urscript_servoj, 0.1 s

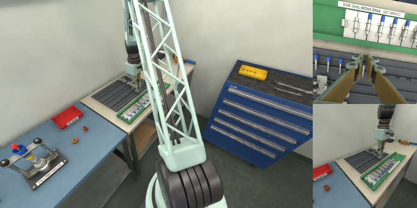R joints 37 43 103 0 33 -39, 649 -467 63, 1 0 -100, -4 100 0, 10. Torso joints 153. Camera 28 143 726, 42 -58 -70, -81 -58 0
servoj([0.6468, 0.7466, 1.8061, 0.0019, 0.5819, -0.6837])
rq_move(240)
set_torso([0.153])

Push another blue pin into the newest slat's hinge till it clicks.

servoj([0.6998, 0.7137, 1.8754, 0.0061, 0.5517, -0.7398])
rq_move(255)
